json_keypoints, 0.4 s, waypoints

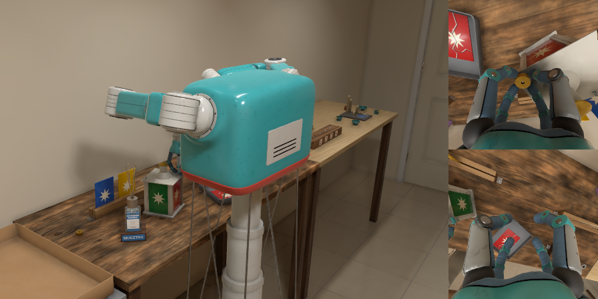R 435 -249 266, 30 3 -95, -35 -92 -14, 50, tips 0 -32 123, 32 0 123, 0 32 123, -32 0 122. L 350 -55 151, 0 -1 -100, -58 82 0, 28, tips 0 20 123, 21 0 122, 0 -20 123, -20 0 122. Base. Camera -800 1154 829, 58 -74 -33, -78 -62 3
{"right": {"points": [398.9, -252.2, 380.5, 447.6, -216.1, 271.2, 422.8, -280.9, 261.3], "thumb": [0.0, -31.8, 122.9], "index": [31.6, 0.0, 123.0], "middle": [0.0, 31.7, 122.7], "ring": [-31.9, 0.0, 122.5]}, "left": {"points": [350.7, -54.2, 271.4, 336.3, -35.9, 151.4, 363.8, -74.7, 151.6], "thumb": [0.0, 20.5, 122.6], "index": [21.0, 0.0, 122.3], "middle": [0.0, -20.5, 122.9], "ring": [-19.7, 0.0, 122.1]}, "base": [0.0, 0.0, 0.000]}

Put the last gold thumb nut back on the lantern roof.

{"right": {"points": [398.8, -252.1, 380.6, 447.6, -216.0, 271.2, 422.8, -280.9, 261.3], "thumb": [0.0, -31.9, 122.9], "index": [32.2, 0.0, 122.9], "middle": [0.0, 31.8, 122.6], "ring": [-32.0, 0.0, 122.4]}, "left": {"points": [350.4, -54.0, 286.0, 335.1, -34.4, 165.9, 364.4, -75.8, 166.1], "thumb": [0.0, 22.3, 123.6], "index": [22.2, 0.0, 122.8], "middle": [0.0, -22.0, 122.9], "ring": [-22.2, 0.0, 122.6]}, "base": [0.1, 0.0, 0.000]}
